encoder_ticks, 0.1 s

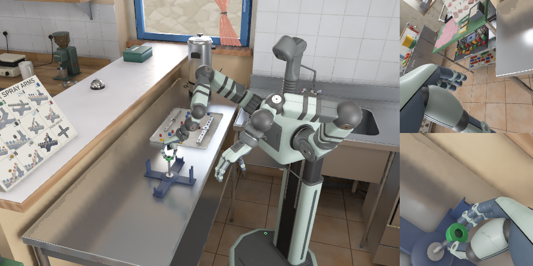R joints 130 30 45 114 67 16 39, 532 -229 131, 18 17 -97, 68 -73 0, 25, tips 13 20 104, 20 59 105, 6 58 105, -9 36 47. L joints 167 39 38 103 59 -24 -33, 494 268 354, 0 0 -100, -100 0 0, 81, tips 13 10 103, 18 -89 104, 3 -89 105, -11 -90 102. Torso joints 731. Base. Camera 975 1039 1005, -38 -79 -49, -90 43 0
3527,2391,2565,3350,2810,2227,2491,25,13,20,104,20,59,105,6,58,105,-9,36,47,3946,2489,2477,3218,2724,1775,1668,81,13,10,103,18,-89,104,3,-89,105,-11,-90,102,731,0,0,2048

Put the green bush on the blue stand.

3518,2390,2561,3351,2805,2237,2494,10,15,28,102,20,53,104,5,54,104,-9,36,47,3947,2489,2477,3219,2724,1775,1668,81,13,10,103,18,-89,104,3,-89,105,-11,-90,102,731,0,0,2048
